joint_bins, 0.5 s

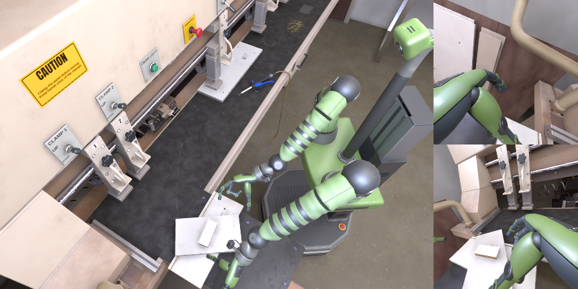R joints -78 52 -37 102 85 -17 0, 588 273 161, 36 60 -72, 90 -43 9, 76, tips 15 -22 143, 15 104 144, 6 34 81. L joints -4 21 -30 104 81 -18 -10, 705 547 163, 72 -11 -69, -4 -99 12, 116, tips 15 25 142, 23 -106 144, 6 -107 143. Torso joints 467. Camera 672 723 1278, -2 -56 -83, -100 6 -1

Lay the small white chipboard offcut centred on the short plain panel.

done
